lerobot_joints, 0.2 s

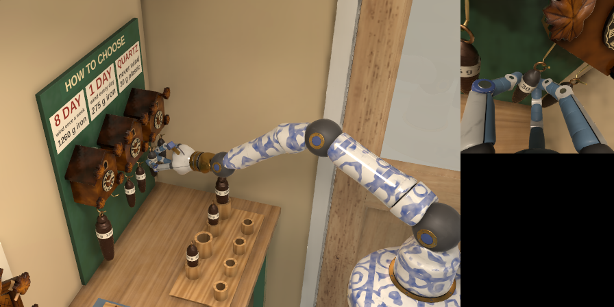R joints 26 66 20 64 -1 -25 70, 869 -217 208, 95 -22 -23, -22 -98 2, 15, tips 0 -35 146, 5 2 148, -6 2 147. Torso joints 579. Base. Camera 257 977 1161, 24 -78 -58, -95 -30 0
{"j1.pos": 26.4, "j2.pos": 66.3, "j3.pos": 20.3, "j4.pos": 64.5, "j5.pos": -1.1, "j6.pos": -25.0, "j7.pos": 70.4, "grip.pos": 11, "thumb_x.pos": 0.0, "thumb_y.pos": -34.8, "thumb_z.pos": 146.4, "index_x.pos": 5.3, "index_y.pos": 1.6, "index_z.pos": 147.6, "middle_x.pos": -6.0, "middle_y.pos": 2.1, "middle_z.pos": 147.5, "t1.pos": 578.9, "forward.pos": 0.0, "left.pos": 0.0, "turn_left.pos": 0.0}

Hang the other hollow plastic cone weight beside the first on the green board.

{"j1.pos": 26.4, "j2.pos": 66.4, "j3.pos": 20.3, "j4.pos": 64.4, "j5.pos": -1.1, "j6.pos": -25.0, "j7.pos": 70.4, "grip.pos": 9, "thumb_x.pos": 0.0, "thumb_y.pos": -27.4, "thumb_z.pos": 144.6, "index_x.pos": -7.5, "index_y.pos": -4.1, "index_z.pos": 140.3, "middle_x.pos": 6.6, "middle_y.pos": -3.7, "middle_z.pos": 140.1, "t1.pos": 578.8, "forward.pos": 0.1, "left.pos": -0.1, "turn_left.pos": 0.0}
